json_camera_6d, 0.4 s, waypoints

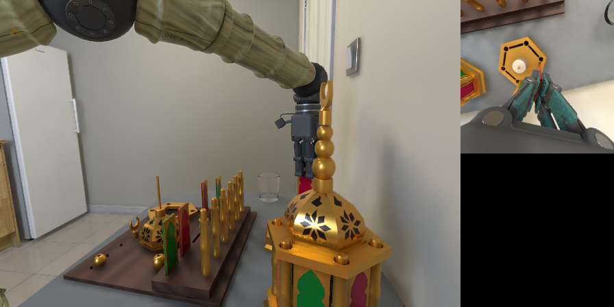R 201 45 640, 2 99 16, 66 -13 74, 4. Base. Camera 334, -3 -99 -16
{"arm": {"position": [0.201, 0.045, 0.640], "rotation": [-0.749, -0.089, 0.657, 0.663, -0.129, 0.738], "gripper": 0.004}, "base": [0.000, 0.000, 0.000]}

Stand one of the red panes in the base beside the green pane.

{"arm": {"position": [0.207, 0.062, 0.644], "rotation": [-0.760, -0.080, 0.645, 0.650, -0.137, 0.748], "gripper": 0.000}, "base": [0.000, 0.000, 0.000]}
